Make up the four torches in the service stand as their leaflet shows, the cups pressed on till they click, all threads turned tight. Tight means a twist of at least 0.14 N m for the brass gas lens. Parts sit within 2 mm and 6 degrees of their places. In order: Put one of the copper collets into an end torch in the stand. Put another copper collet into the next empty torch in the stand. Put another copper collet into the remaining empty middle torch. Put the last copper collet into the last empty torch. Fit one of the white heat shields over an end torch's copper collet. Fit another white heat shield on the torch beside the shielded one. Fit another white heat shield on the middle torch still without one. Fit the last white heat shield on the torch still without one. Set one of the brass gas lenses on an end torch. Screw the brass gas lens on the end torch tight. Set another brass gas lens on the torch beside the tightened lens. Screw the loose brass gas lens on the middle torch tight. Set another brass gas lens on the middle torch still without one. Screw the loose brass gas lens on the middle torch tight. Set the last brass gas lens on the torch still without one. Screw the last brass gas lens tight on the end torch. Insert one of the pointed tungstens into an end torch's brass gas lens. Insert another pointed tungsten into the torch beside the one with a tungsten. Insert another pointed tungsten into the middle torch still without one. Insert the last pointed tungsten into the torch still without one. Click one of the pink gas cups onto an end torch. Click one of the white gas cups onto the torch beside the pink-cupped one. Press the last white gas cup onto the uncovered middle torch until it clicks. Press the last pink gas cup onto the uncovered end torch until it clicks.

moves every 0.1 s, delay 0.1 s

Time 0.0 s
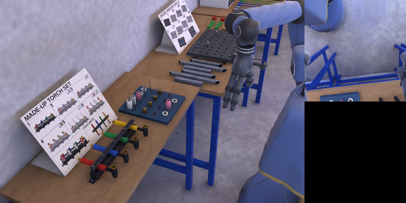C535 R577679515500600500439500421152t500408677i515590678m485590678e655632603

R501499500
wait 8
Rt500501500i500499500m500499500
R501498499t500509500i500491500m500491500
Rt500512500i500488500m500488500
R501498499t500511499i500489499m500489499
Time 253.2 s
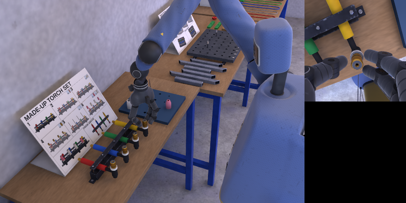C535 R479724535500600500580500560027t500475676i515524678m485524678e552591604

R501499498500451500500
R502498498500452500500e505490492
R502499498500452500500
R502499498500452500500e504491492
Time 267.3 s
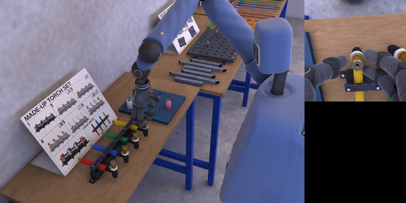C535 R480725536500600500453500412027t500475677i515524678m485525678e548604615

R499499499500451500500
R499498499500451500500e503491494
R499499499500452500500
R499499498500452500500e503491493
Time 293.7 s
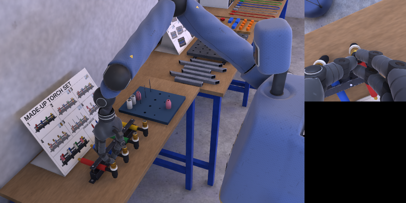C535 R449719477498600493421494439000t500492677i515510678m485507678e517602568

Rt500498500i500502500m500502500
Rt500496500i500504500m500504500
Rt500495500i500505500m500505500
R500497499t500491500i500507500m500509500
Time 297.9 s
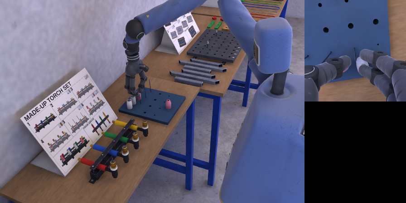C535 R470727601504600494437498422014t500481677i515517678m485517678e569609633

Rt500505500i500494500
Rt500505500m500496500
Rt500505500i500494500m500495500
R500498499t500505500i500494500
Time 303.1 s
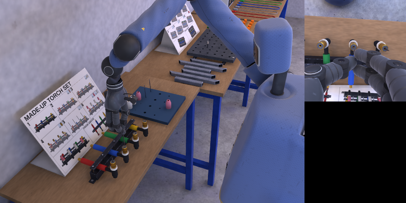C535 R458701496501600492455493411000t500491677i515507679m485507677e533592583

R499504499
R500504498e499501500
R501503498
R501501498
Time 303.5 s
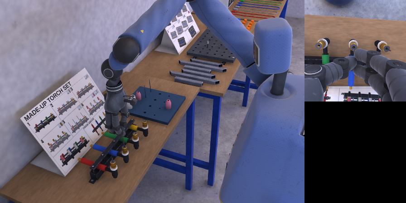C535 R458703497501600492455493411000t500491677i515507679m485507677e532593583

hold
hold
hold
hold
R500507499
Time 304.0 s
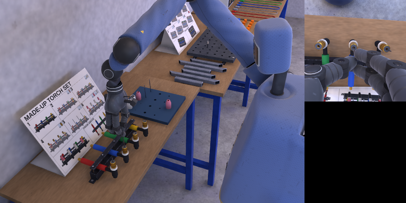C535 R458704496501600492455493411000t500491677i515507679m485507677e532593583

R500516498
R500522498
R500522498
R501521498
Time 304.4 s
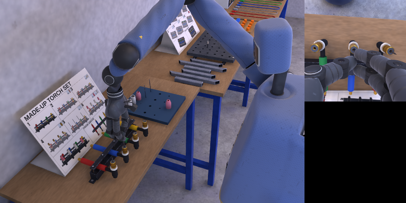C535 R458711496501600492455493411000t500491677i515507679m485507677e529596584

R502521498e492511503
R501516499
R500510499i500498499
Rt500501500i500499500
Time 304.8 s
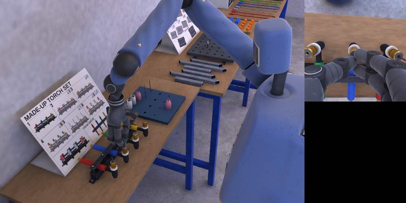C535 R458719496501600492455493411000t500491677i515507679m485507677e526601584

Rt500499500i500501500m500501500
Rt500498500i500502500m500503500
Rt500496500i500503500m500504500
Rt500495500i500504500m500505500
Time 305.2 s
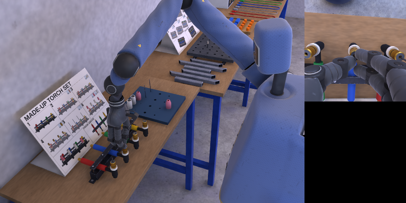C535 R458719496501600492455493411000t500489677i515509679m485509677e526601585

R500498499t500492500i500509500m500508501
R500491499
R501483498
R501477498i500502499
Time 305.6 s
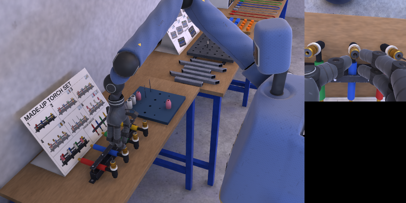C535 R458717496501600492455493411012t500482677i515517679m485516678e526601585

R501475501
R503477514e516488506
R505482529e521490516
R508489543e523495526
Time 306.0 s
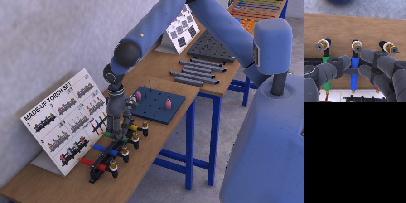C535 R459708501501600492455493411014t500481677i515518678m485517678e531596586

R510497550500500499500e523500530
R510501552e524502530
R510501551501500499500e524502527
R509499550501501499500e524502525
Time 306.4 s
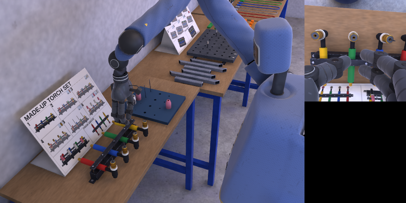C535 R462707522501600492455493411014t500481677i515518678m485517678e542595598

R509499550e524502524
R510500551501500499500e524502523
R510500551e523503522
R510501551501500499500e523503520
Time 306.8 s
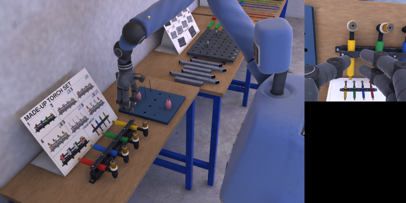C535 R465707545502600492455494411014t500481677i515518678m485517678e553595610

R510500551e523503518
R510500550501500499500e522503517
R510500550e520503516
R510500551501501499500e519503514
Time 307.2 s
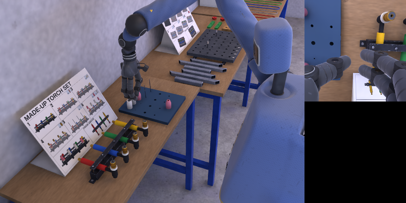C535 R469708567503600492455494411014t500481677i515518678m485517678e564597619

R510500551e518504513
R509500551501500499500e517504511
R509499551e515504510
R510500550e514504509
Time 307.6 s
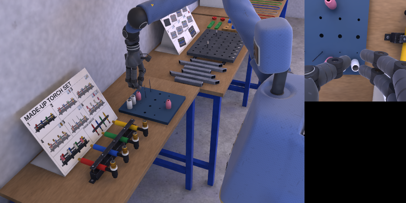C535 R472708590504600492454495411014t500481677i515518678m485517678e573598625

R510502550502500499500
R509512544
R507523536
R504532520e497517513
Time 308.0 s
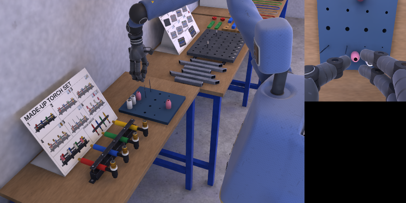C535 R476712610505600492454496411014t500481677i515518678m485517678e579600630

R501534506e493517511
R500528498501500500500e492515508
R500518497
R501509498
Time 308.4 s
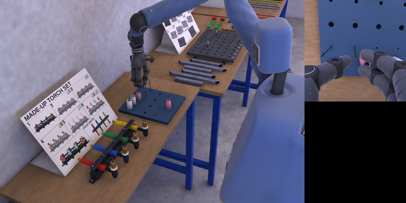C535 R476725614506600493454496411014t500481677i515518678m485517678e577607634

R501503499
R501500499
hold
R500499498
hold
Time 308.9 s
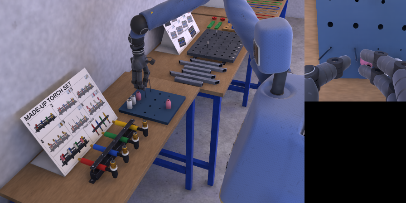C535 R476727614505600493454496411014t500481677i515518678m485517678e577608635

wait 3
Rt500505499i500497500m500496500
Rt500506499i500496500m500495500
R500498498t500506500i500496500m500495500
Rt500505500i500496500m500495500
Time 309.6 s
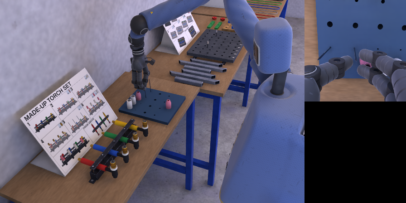C535 R476727614505600493454496411006t500485676i515515678m485514678e577608635

Rt500504500i500496500m500495500
Rt500505500i500496500m500495500
Rt500503500i500496500m500496500
Ri500496500
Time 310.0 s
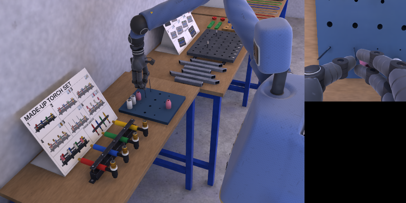C535 R476727614505600493454496411000t500491677i515511678m485508678e577608635

Rt500502499i500499499m500498499
R502498498501500502500
R504497497502500504500t500503499i500499499m500498499e513509512
R504494498502500504500e512512513
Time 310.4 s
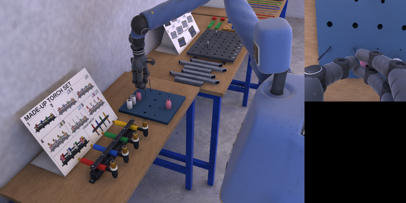C535 R476727614504600494454496411000t500492676i515510677m485506678e578608636

R502493499i500498500e507511510
R500495498500500501500
hold
hold
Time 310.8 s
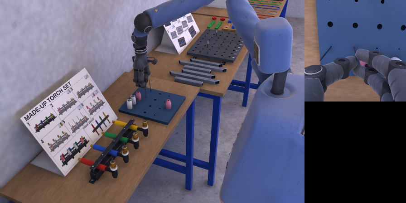C535 R477725614500600495454496411000t500492676i515510678m485506678e581612640

hold
R500492499
R500486497
R499479490
R499477481
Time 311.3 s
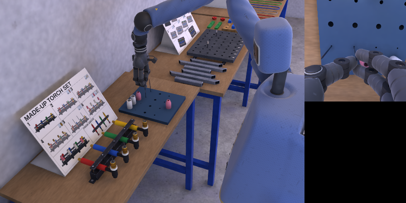C535 R477723614500600495454495411000t500492676i515510678m485506678e582611639

R497478467e493488489
R495482455e487489487
R493484447e484490487
R494485446499500500500e483492487
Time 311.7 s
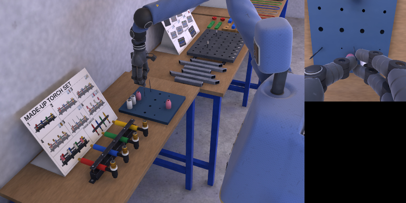C535 R476714601500600495454496411000t500492676i515510678m485506678e580605634

R495484447e483491486
R494484447e483492486
R494484446e481492485
R494484446e481493484
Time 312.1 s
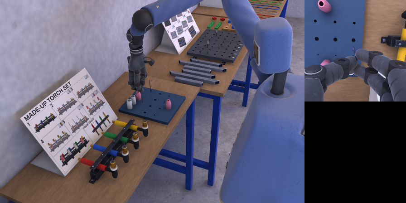C535 R474708579500600495454496411000t500492676i515510678m485506678e573600627

R494484447498499500500e481492483
R494484447e481492482
R495484447e480492480
R494484446e479494479
